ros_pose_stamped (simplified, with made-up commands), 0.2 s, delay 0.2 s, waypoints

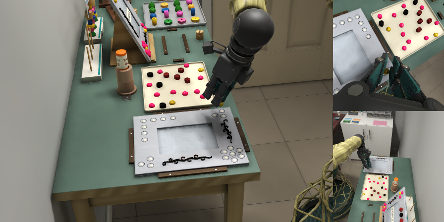R 508 93 889, 37 -21 -90, -48 -88 0, 15. Camera 409 1018 1510, 20 -79 -58, -98 -20 -6
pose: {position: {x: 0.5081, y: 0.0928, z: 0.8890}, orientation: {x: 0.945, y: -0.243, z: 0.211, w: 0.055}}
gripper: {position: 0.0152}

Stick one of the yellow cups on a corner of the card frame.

pose: {position: {x: 0.4987, y: 0.0982, z: 0.8773}, orientation: {x: 0.945, y: -0.246, z: 0.209, w: 0.056}}
gripper: {position: 0.0130}
